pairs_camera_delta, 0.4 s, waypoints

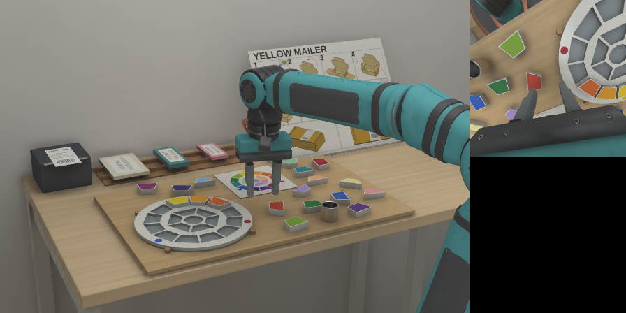R 59 70 1504, -1 94 35, -98 7 -21, 44. Camera 667, 0 -93 -36

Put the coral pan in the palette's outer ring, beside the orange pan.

position x=+31 y=+14 z=+2 rotation rx=+0.2 ry=+12.9 rz=+4.5
